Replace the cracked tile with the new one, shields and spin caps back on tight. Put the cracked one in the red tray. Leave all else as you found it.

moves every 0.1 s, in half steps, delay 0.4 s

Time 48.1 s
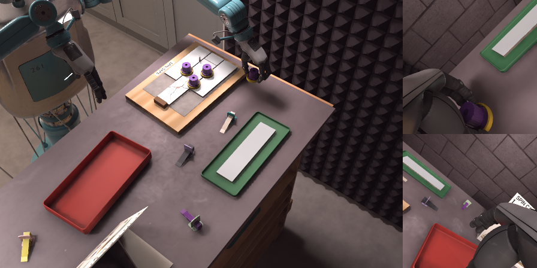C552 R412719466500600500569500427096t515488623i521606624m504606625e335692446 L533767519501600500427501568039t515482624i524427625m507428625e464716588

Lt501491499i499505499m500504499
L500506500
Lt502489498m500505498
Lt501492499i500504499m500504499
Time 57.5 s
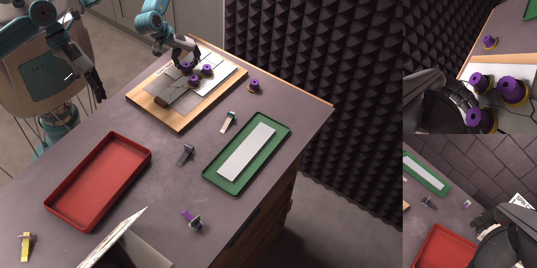C552 R412719466500600500569500427096t515488623i521606624m504606625e335692446 L475766534500600500402500478031t515477624i524432625m507431626e460703599

L502500501499598502500
L502500501499596502500
L502500499499594502500t501500500
L502500499501594502500
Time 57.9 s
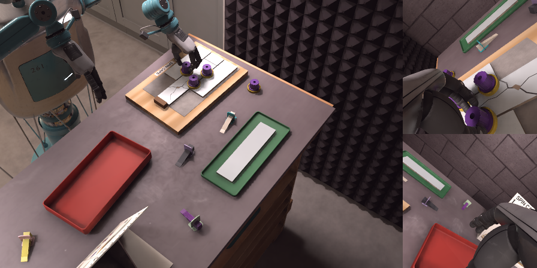C552 R412719466500600500569500427096t515488623i521606624m504606625e335692446 L475766534500600501416500555032t515477624i524430625m507430626e457715621

L502500499500594500500
L500500500498596501500
L500500500498602501500
L499500498500606500500
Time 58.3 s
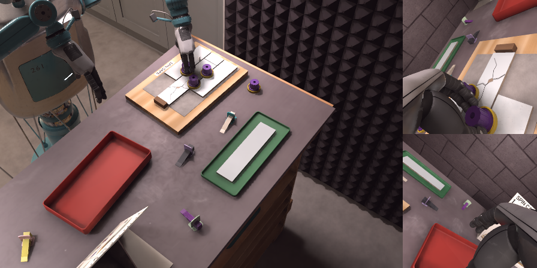C552 R412719466500600500569500427096t515488623i521606624m504606625e335692446 L475766534500600501473499596032t515477624i524430625m507430626e454721627

L499500498500608500500e532482407
L499500498500608500500
L500500500502608499500e520486396
L500500500502608499500
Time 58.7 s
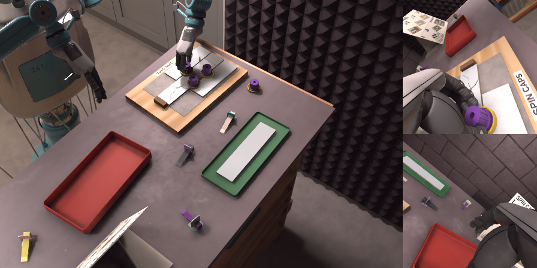C552 R412719466500600500569500427096t515488623i521606624m504606625e335692446 L475765534500600500543500590032t515477624i524430625m507430626e458718619

L500500500502608499500e504486405
L500502500502608499500
L500500500502608499500e493484429
L501500502501596498500e493478444
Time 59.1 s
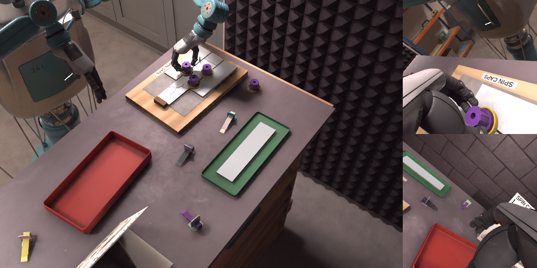C552 R412719466500600500569500427096t515488623i521606624m504606625e335692446 L475765534500600499594500533032t515477624i524430625m507430626e464715598

L501498502503556497500
hold
hold
hold
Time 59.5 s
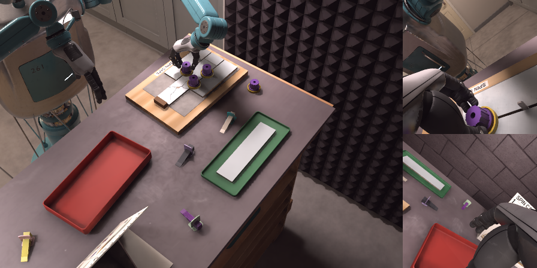C552 R412719466500600500569500427096t515488623i521606624m504606625e335692446 L475766534499600499590501456032t515477624i524430625m507430626e464713581

Lt500496500i500503500m500505499
Lt500495500i500504500m500506499
Li500504500
Lt500496500i500504500m500504500
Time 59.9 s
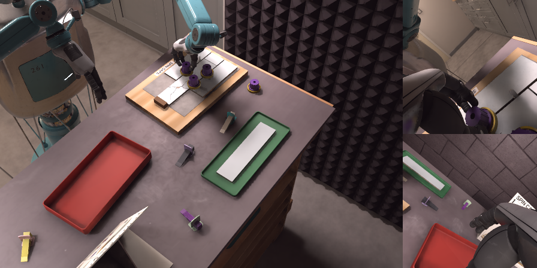C552 R412719466500600500569500427096t515488623i521606624m504606625e335692446 L475765534500600500576500435032t515477624i524430625m507430626e463711577

Lt500492498i499503499m499503499
Lt502479493i498509497m499509496
L500500500500492500500t503471489i498513496m499513494
L500500500500466500500t502479493i499509497m500510496
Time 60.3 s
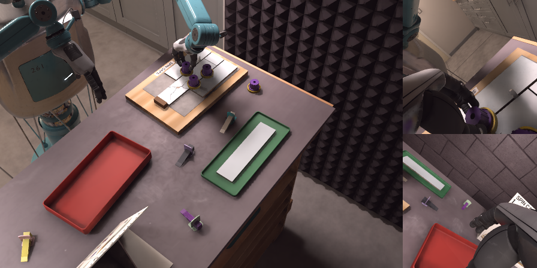C552 R412719466500600500569500427096t515488623i521606624m504606625e335692446 L475765534500600500576500435024t515474625i524434625m507434625e463711577

L498500501500438500500
L498500501500414500500t502482494m499509497e502500549
L500500500500400500500t502481494i498508498
L500500500499396498500t502479493m499510496
L500500500499396498500t501484495i499506498m500507497e494506596
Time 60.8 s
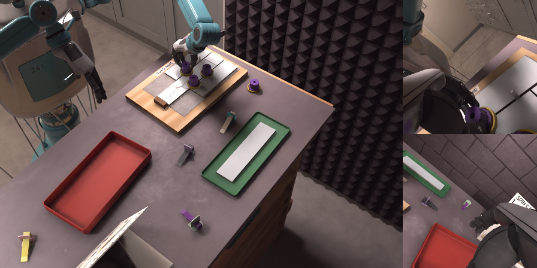C552 R412719466500600500569500427096t515488623i521606624m504606625e335692446 L475765534500600500583500444020t515471624i524435625m506435625e463711578

L500500500498394501500i499507498
Re500500500 L500500500498394501500t501485495e481508602
L500500500500394500500t501484495
L500500500500396500500t501481494i499508498m500509497
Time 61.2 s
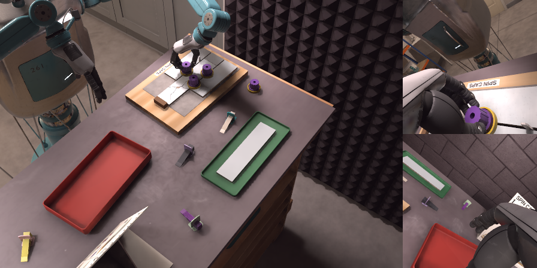C552 R412719466500600500569500427096t515488623i521606624m504606625e335692446 L475765534501600501600499510021t515471624i524435625m506436625e464712591

L500500500498396501500t502476492i498510497m500511496
L500500500498398501500t502474490i498512496m500512495
L500500500498404501500
L502500499500406500500t502474490i498513496m499514495
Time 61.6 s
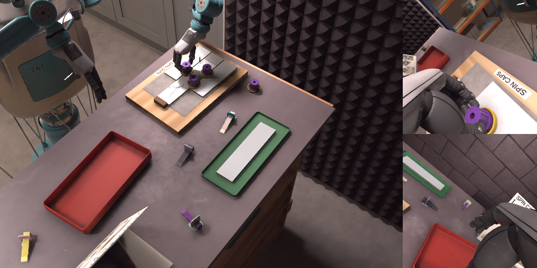C552 R412719466500600500569500427096t515488623i521606624m504606625e335692446 L475765534501600501564499577021t515471624i524435625m506435624e460714612

L502500499500408500500t503474491
L502500499500408500500
L502500499500404500500t502476492i498511497m500512495
L502500499499398498500t502478492m500511495
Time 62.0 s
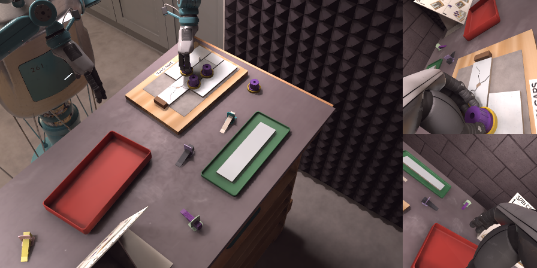C552 R412719466500600500569500427096t515488623i521606624m504606625e335692446 L475765534500600500495500600020t515471624i524436625m507435625e454719626

L502500499499394498500t501479493i499510497m500510496
L502500499498392501500t501480493
L502500499498394501500t501481494i499509497e525456398
L502500499500394500500i498508498m500509497e518452394
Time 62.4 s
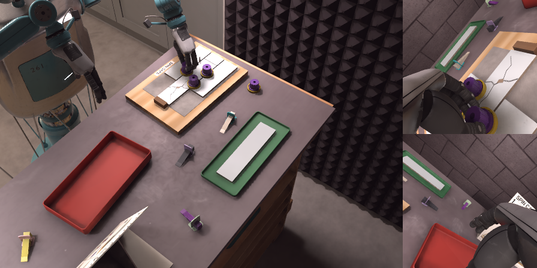C552 R412719466500600500569500427096t515488623i521606624m504606625e335692446 L475765534499600501433499574020t515471624i524436625m506436625e455719625

L502500499502394499500t501482495
L502500501502394499500e506476402
L501500502500394500500i499507498e497472413
L500500500500394500500t502482495m500508497e490470419
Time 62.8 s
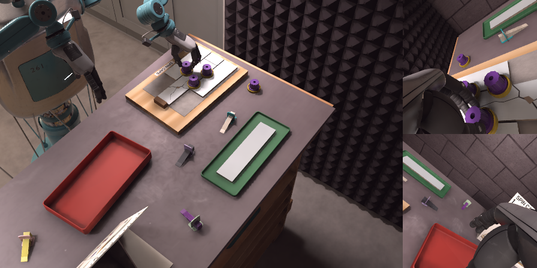C552 R412719466500600500569500427096t515488623i521606624m504606625e335692446 L475765534499600499400499506020t515471624i524436625m506436625e461710608

L500500500500418500500i499506498
L500500500500460500500t502483495
Lt502486496i499505498m499507497
Lt501489497i499504499m499505498
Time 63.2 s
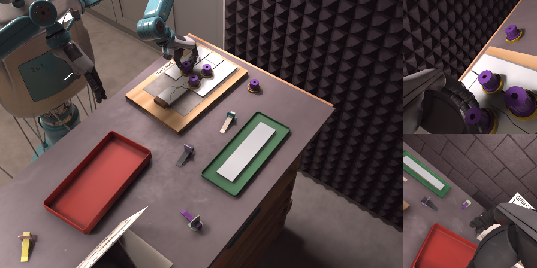C552 R412719466500600500569500427096t515488623i521606624m504606625e335692446 L475765534500600500425500433021t515472624i524436625m506436625e462703588

L500500500500500500500t501488497
Lt501486497i499505499m500507498
L500500500500502500500t501493499i499503500m500503499
L500500500500506500500t500500499i500501500m500501500
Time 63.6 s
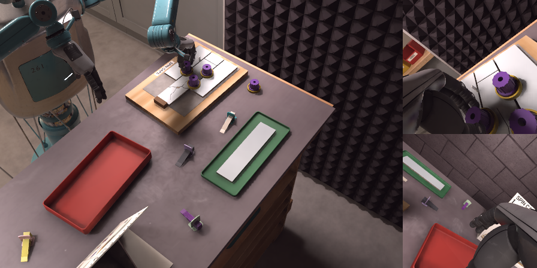C552 R412719466500600500569500427096t515488623i521606624m504606625e335692446 L475765534500600500455500411021t515472624i524436625m506436625e461702581

L500500500500514500500t500501500i500499500m500499500
L500502500500526500500t500502500i500498500m500498500e498492515
L500500500500550500500t500502500m500497500
L500500500500580500500t500502500i500497500m500497500
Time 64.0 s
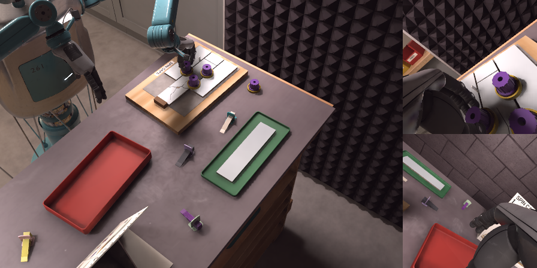C552 R412719466500600500569500427096t515488623i521606624m504606625e335692446 L475765534500600500454500411022t515472625i524435625m506435625e461702581

L501500502500600500500t500502500m500497500e499504573
L501500502500606500500t500502500
L500500500500608500500i500499500
L500500500501608502500i500499500
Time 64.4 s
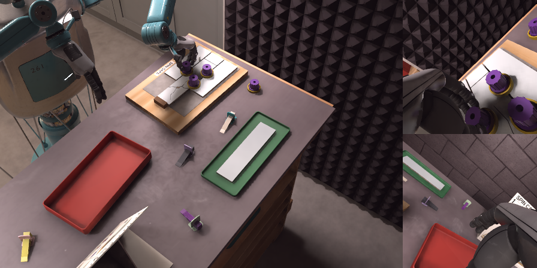C552 R412719466500600500569500427096t515488623i521606624m504606625e335692446 L475765534500600500431500428027t515475624i524433625m506433625e461701584

L500500500501606502500i500499500
L500500500498606501500
L501500502498604501500
L501500502498602501500
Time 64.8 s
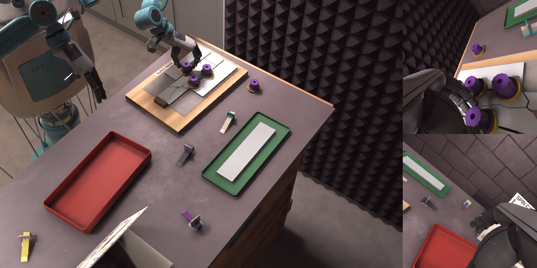C552 R412719466500600500569500427096t515488623i521606624m504606625e335692446 L475765534500600501400500499031t515477624i524431625m506430626e460704602

L502500499499598502500
L502500499501594502500
L502500501501594502500
L502500501499596502500
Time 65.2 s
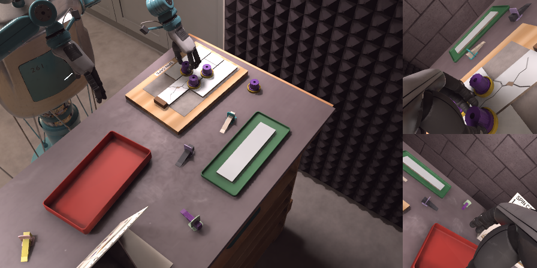C552 R412719466500600500569500427096t515488623i521606624m504606625e335692446 L475765534500600501428500569032t515477624i524430625m506430626e456716623

L502500499498598501500
L499500498500602500500
L499500498500606500500
L499500498498608501500
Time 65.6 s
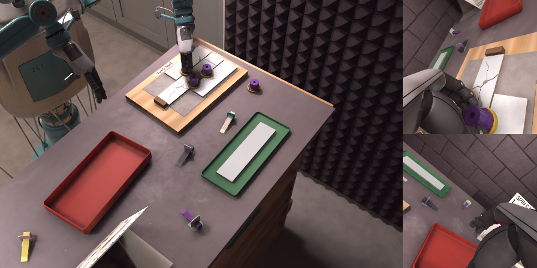C552 R412719466500600500569500427096t515488623i521606624m504606625e335692446 L475765534500600501490499600032t515477624i524430625m506430626e454720627

L500500500501608502500e527480404
L500500500502608499500
L499498498500608500500
L498502499502608499500e508488402
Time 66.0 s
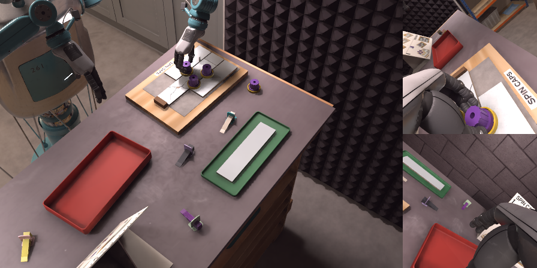C552 R412719466500600500569500427096t515488623i521606624m504606625e335692446 L475765534500600500561500579032t515477624i524430625m506430626e459717616

L500502500502608499500
L502498501501608498500e496486424
L501500502501604498500e492478440
L501500502501572498500
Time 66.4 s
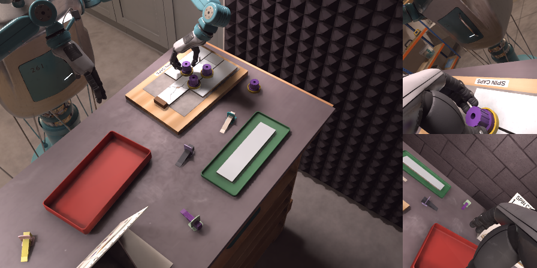C552 R412719466500600500569500427096t515488623i521606624m504606625e335692446 L475765534499600499600501501032t515477624i524430625m506430626e464714590

L500500500502530499500
L502500501502506499500
hold
L500500500t500498500i500502500m500502500
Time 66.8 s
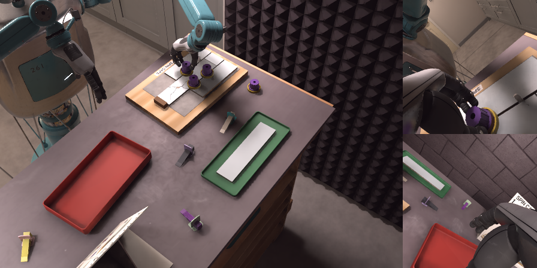C552 R412719466500600500569500427096t515488623i521606624m504606625e335692446 L475765534499600499580500440032t515477624i524430625m506430626e463711579

Lt500495500i500505500m500505500
Li500505500m500505500
Lt500495500i500505500m500505500
Lt500496499i500502499m500502499
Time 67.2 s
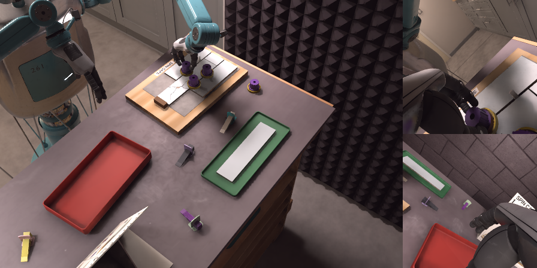C552 R412719466500600500569500427096t515488623i521606624m504606625e335692446 L475765534499600500576500435032t515477624i524430625m506430626e463711577

Lt501484496i499507498m500507497
Lt503474490i498512496m500512494
L500500500500478500500t503473490i498512496
L500498500499448498500i498513496m500513495e503500522
L499498502499422498500t502475491
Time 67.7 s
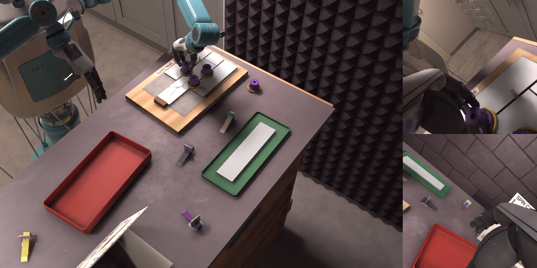C552 R412719466500600500569500427096t515488623i521606624m504606625e335692446 L475765534500600500576500435022t515473624i524435625m506435625e463711577

L498498501500404500500t502477492i498512496m499512495e503500560
L500500500500396500500t503479493i498510497m499511496
L500498500500394500500t503481494i498508497m499509496
L500498500498394501500t503482495i498508498m500509497e490508599
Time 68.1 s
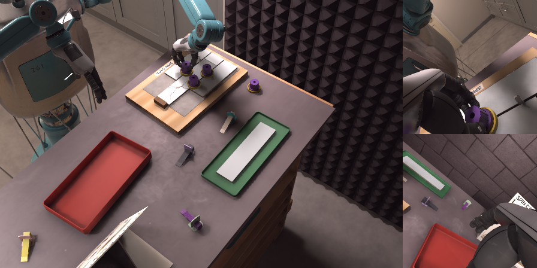C552 R412719466500600500569500427096t515488623i521606624m504606625e335692446 L475765534501600500590500456020t515471624i524436625m507436625e463711579

L500500500498394501500t503483495m500508497
L500500500500396500500t503484495i499508498
Re500502500 L500500500500396500500e472514592
L500500500499396498500t503485496i499507498
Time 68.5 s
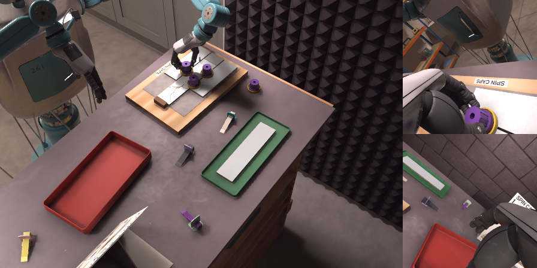C552 R412719466500600500569500427096t515488623i521606624m504606625e335692446 L475765534500600501595499531020t514471624i524436625m506436625e463712594

L501500502499398498500t502484496i498507498
L501500502498402501500
L500500500498406501500
L500500500500406500500
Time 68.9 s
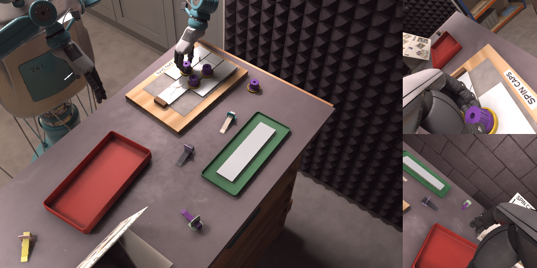C552 R412720466500600500569500427096t515488623i521606624m504606625e335692446 L475765534501600501537499593021t515472624i525436625m506436625e457715619

L500500500500406500500
L502500499500406500500
L502500499500402500500
L502500499500396500500
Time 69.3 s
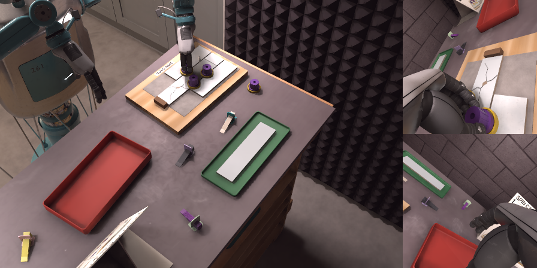C552 R412719466500600500569500427096t515488623i521606624m504606625e335692446 L475765534500600500477500597021t515472624i524436625m506436625e454719627

L502500499500394500500t503485496m500507498
L500498500499394498500
L500498500500392500500e522456393
L502500499500392500500e513456392
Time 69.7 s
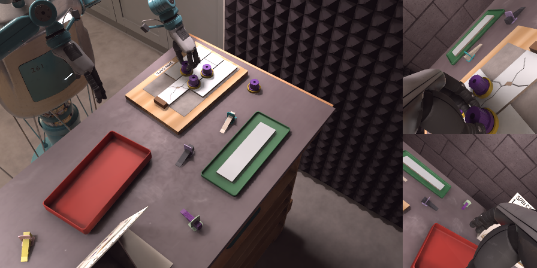C552 R412719466500600500569500427096t515488623i521606624m504606625e335692446 L475765534499600500414499550021t515472624i524436625m506436625e457715620

L502500499502394499500
L500500500502394499500t503485496i499506498e502478410
L500500500500394500500t503486496e494476418
L500500500500404500500e490476432
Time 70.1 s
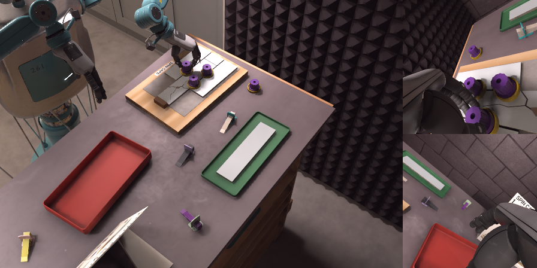C552 R412719466500600500569500427096t515488623i521606624m504606625e335692446 L475764534499600499401499484021t515472624i524436625m507436625e461708605

L500498500500442500500
L500500500501480502500
L500500500t503485496
L500500500500500500500
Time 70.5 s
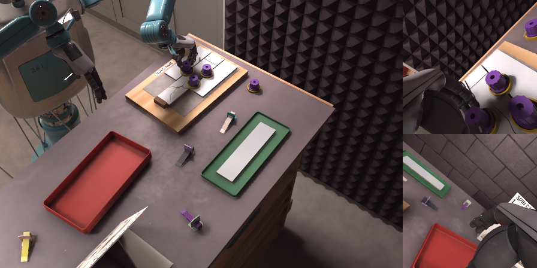C552 R412719466500600500569500427096t515488623i521606624m504606625e335692446 L475764534500600500441500420021t515472624i524436625m507436625e461702585

hold
hold
L500500500500504500500t501489497i499505499m499505498
L500500500500510500500t500497500i500501500m500502500
L500500500500520500500t500501500i500499500m500499500
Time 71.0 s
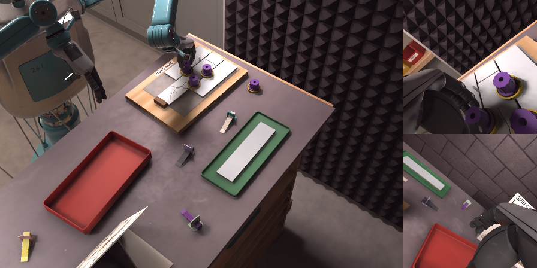C552 R412719466500600500569500427096t515488623i521606624m504606625e335692446 L475764534500600500455500411021t516472624i524436625m507436625e460700580

L500500500500536500500t500501500i500499500m501498500
L502500499500566500500t500502500i500498500m500498500e500494540
L502500499500592500500t500502500i500498500m500497500
L501500502500604500500t500504500i500496500m500496500
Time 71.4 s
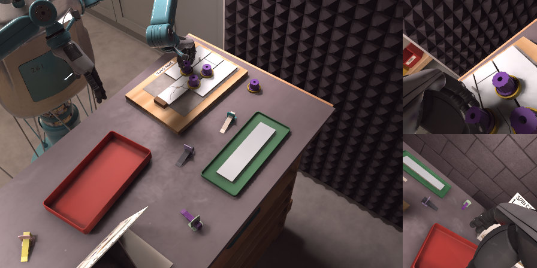C552 R412719466500600500569500427096t515488623i521606624m504606625e335692446 L475764534500600500451500413023t516473625i524435625m506435626e460700581

L499500502501606502500t500503500i500497500e496522597
L498500501501606502500t499501500
L500500500500606500500
L500500500498608501500
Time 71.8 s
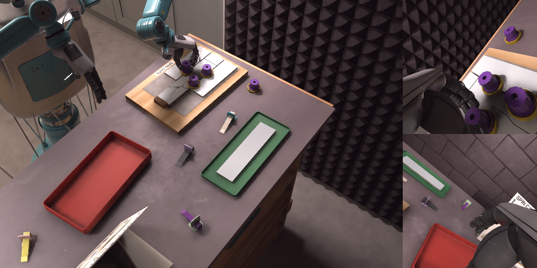C552 R412719466500600500569500427096t515488623i521606624m504606625e335692446 L475764534500600500408500460029t516476625i524432625m506432626e460701594

L501500502499606502500
L501500502500602500500
L502500499500600500500
L502502499499598502500
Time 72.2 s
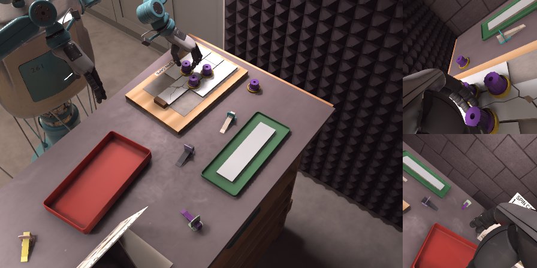C552 R412719466500600500569500427096t515488623i521606624m504606625e335692446 L475764534500600501404500528032t515477625i524430625m507430626e459707611

L502502501499594502500
L502500501499594502500
L500500500501596502500
L499500498500600500500
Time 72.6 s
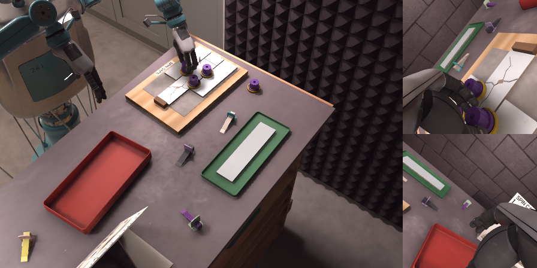C552 R412719466500600500569500427096t515488623i521606624m504606625e335692446 L475764534501600501449500586032t515477625i524430625m507430626e454718626

L499500498500604500500
L500498500500606500500
L500500500500608500500e530480407
L499500498501608502500
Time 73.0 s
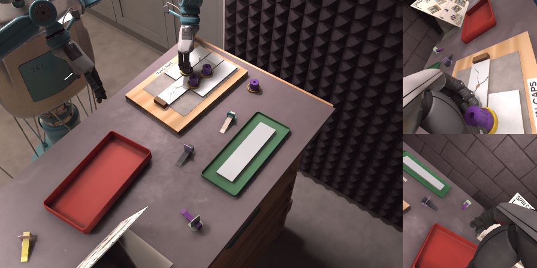C552 R412719466500600500569500427096t515488623i521606624m504606625e335692446 L475764534500600501517499599032t515477625i524430625m507430626e455719625

L499500498501608502500
L500502500500608500500e513490398
L500500500501608498500e503484407
L500498500501608498500
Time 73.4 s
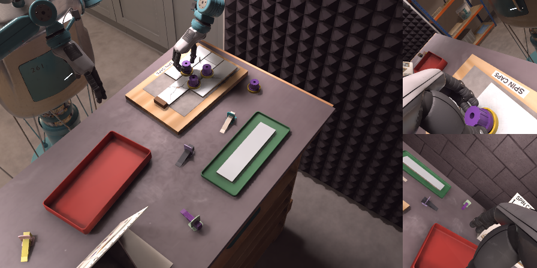C552 R412719466500600500569500427096t515488623i521606624m504606625e335692446 L475764534500600500582500558032t515477625i524430625m507430626e461715609

L501500502502608499500e494486431
L501500502504592499500e489478451
L501498502503552497500
hold
